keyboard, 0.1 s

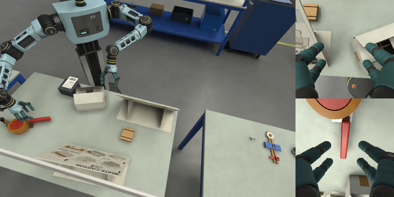R -707 919 482, 20 98 3, -28 3 96, 48, tips 19 -32 131, 19 32 131, -19 32 131, -19 -32 131. L -203 806 684, -11 82 -56, -98 1 20, 73, tips 19 45 131, 19 -45 131, -19 -46 131, -19 45 131. Base. Camera 1835, 6 81 58, 100 -8 0

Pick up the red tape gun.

R> f3
